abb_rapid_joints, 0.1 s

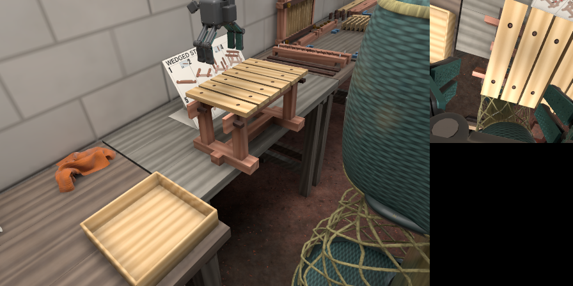R joints 157 4 49 113 -24 -56 65, 521 129 1167, 0 1 -100, -8 -100 -1, 112. Torso joints 619. Base. Camera 37 747 1438, 54 -61 -59, -79 -60 -10
MoveAbsJ [156.8,3.6,49.2,112.9,-23.9,-56.0,64.7], vmax, fine, tool0;
g_MoveTo 112.0;
Set_torso [619.0];
Set_base [0.0,0.0,0.0];

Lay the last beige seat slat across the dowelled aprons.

Stop;
